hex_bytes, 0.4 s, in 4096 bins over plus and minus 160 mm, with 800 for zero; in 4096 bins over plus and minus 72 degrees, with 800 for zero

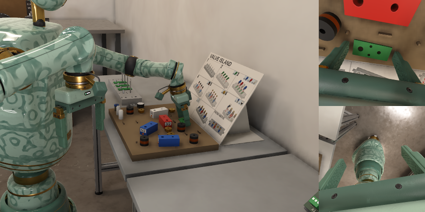R -177 338 728, 0 100 0, -55 0 -83, 110. L 114 503 1244, 24 97 5, -23 1 97, 86. Base. Camera 520, 1 34 94, 100 -3 0

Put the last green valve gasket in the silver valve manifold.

8008008008008008000007F780680880080080095C800800800
